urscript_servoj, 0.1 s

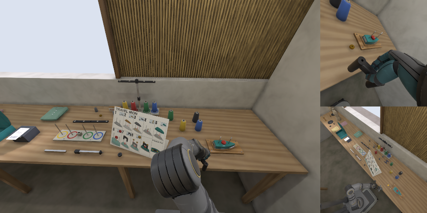R joints -65 35 -64 131 -11 19 82, 422 -62 915, 0 0 -100, 46 -89 0, 15, tips 13 26 104, 16 54 105, 3 54 105. Torso joints 584. Base. Camera 27 162 1575, 80 3 -59, 4 -100 0
servoj([-1.1287, 0.6170, -1.1136, 2.2840, -0.1981, 0.3368, 1.4398])
rq_move(207)
set_thumb([0.013, 0.026, 0.104])
set_index([0.016, 0.054, 0.105])
set_middle([0.003, 0.054, 0.105])
set_torso([0.584])
set_base([0.000, 0.000, 0.0000])

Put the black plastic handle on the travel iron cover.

servoj([-1.0758, 0.6069, -1.0902, 2.2538, -0.2125, 0.3232, 1.3964])
rq_move(254)
set_thumb([0.015, 0.051, 0.093])
set_index([0.016, 0.037, 0.098])
set_middle([0.004, 0.046, 0.101])
